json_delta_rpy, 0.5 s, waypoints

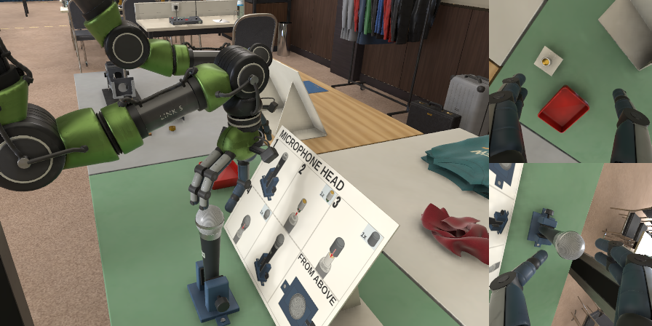R 420 -161 229, -44 -32 -84, -67 -50 54, 72, tips 0 -44 145, 12 45 147, -12 45 147. L 584 232 145, 13 -9 -99, -68 -73 -2, 126, tips 0 75 145, 12 -74 147, -12 -74 147. Base. Camera 333 -773 632, 19 86 -46, 98 -21 1

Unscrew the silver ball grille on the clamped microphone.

{"right": {"position": {"x": -11.6, "y": -9.8, "z": -22.7}, "rotation": {"roll": -0.4, "pitch": 0.0, "yaw": -0.9}, "grip": 0.51, "thumb": {"thumb_x": 0.0, "thumb_y": 3.2, "thumb_z": 0.1}, "index": {"index_x": 0.0, "index_y": -4.7, "index_z": 0.0}, "middle": {"middle_x": 0.0, "middle_y": -4.7, "middle_z": 0.0}}, "left": {"position": {"x": 0.0, "y": 0.1, "z": -0.1}}, "base": {"forward": 0.1, "left": 0.0, "turn_left": 0.0}}
